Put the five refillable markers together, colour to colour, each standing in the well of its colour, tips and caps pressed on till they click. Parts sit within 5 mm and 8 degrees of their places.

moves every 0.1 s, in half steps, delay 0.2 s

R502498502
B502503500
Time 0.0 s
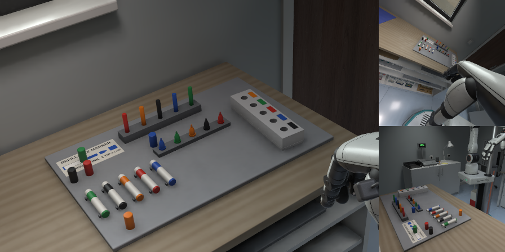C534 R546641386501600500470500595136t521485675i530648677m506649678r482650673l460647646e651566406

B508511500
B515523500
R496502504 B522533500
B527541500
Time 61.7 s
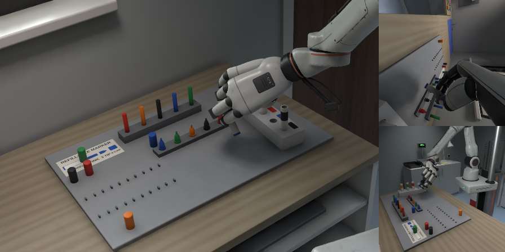C534 R512684533456561566416498445013t521550677i534584678m509584678r486558586l470558577e585568440

R568496527530500518500
R568498529530502520500
R566502529528502518500
R560508527522502514500
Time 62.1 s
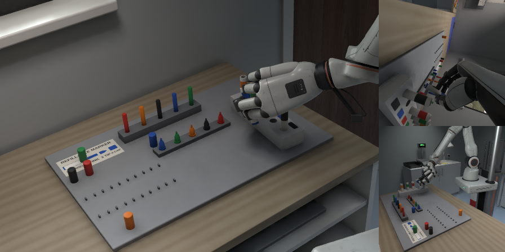C534 R526682539449538577416499445013t521550677i534584678m509584678r486558586l470558577e589570446

R548510523514500508500t501505498m499497498r500501499
R528508514508500504500
hold
hold
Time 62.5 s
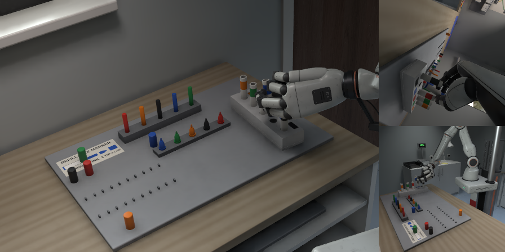C534 R534682543447528580417499445013t522549676i534584678m508583678r486558585l470558577e593573455

hold
R500508498496502494500
R498518496494502488500
R498516496
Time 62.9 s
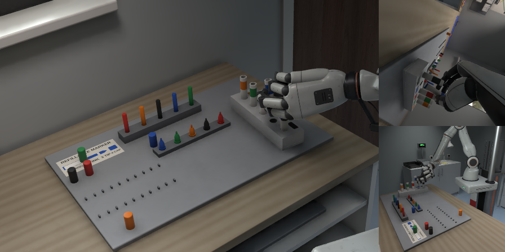C534 R534684543448530580416500446013t522549676i533584678m508583677r486558585l470558577e592573455

R500512498
R500508504
R496504506
R498502502
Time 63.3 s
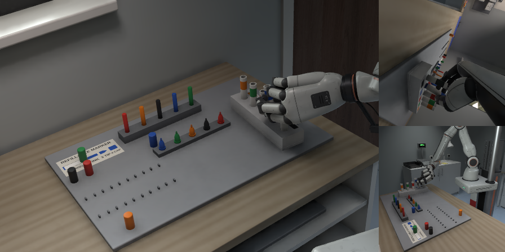C534 R534687544450533580416502446013t522549676i533584678m508583677r486558585l470558577e592573456

R502502496504500502500
R506506490512500508500
R508510488518500514500
R508512488520500514500
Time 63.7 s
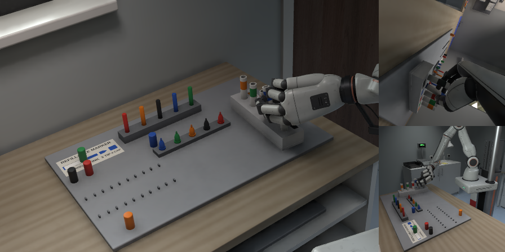C534 R534688543449528581416502446013t522549676i533584678m508583677r486558585l470558577e592574458

R508510490516500510500
R504508494
R502506498
R502504498496500498500
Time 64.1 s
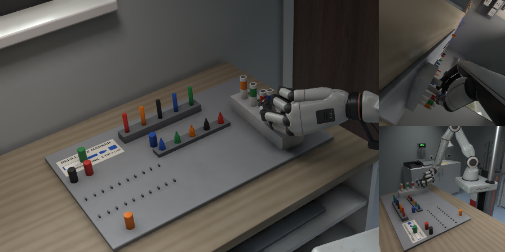C534 R535689541447516584416502446013t522549676i533584678m508583677r486558585l470558577e594578465

R502500498494500496500t500505499m500499500
hold
hold
hold
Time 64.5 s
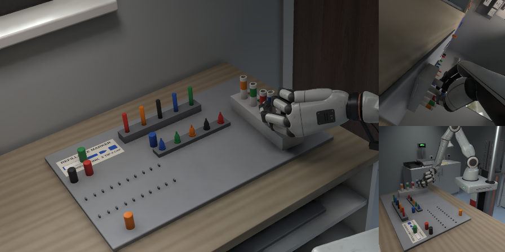C534 R535690541448519583416502446013t522550676i533584678m508584678r486558585l470558577e594578465

Rt500502500i500499500
Rt500499500i500499500m500499500
Ri500501500m500501500
Rt500499500i500502500m500502500
Rt500498500i500503500m500503500
